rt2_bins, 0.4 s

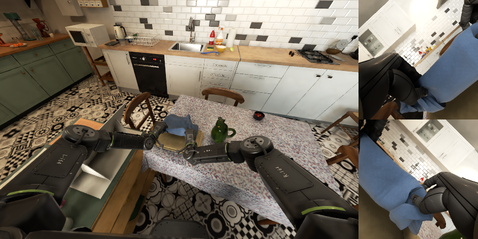R 611 -29 62, 68 -3 -73, 73 7 68, 0, tips 22 47 99, 17 62 105, 2 43 108, -11 44 102, -23 45 92. L 643 117 73, 63 -26 -73, -67 29 -68, 3, tips 13 -24 103, 18 -40 105, 3 -40 107, -11 -40 103, -23 -40 92. Base. Head 3 46. Camera 136 5 682, 69 4 -72, 5 -100 0

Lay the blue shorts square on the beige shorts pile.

0 128 128 128 128 128 128 255 128 128 128 128 128 128 128 128 128 128 128 128 128 128 128 128 128 128 128 128 128 254 128 128 128 128 128 128 128 128 128 128 128 128 128 128 128 128 128 128 128 128
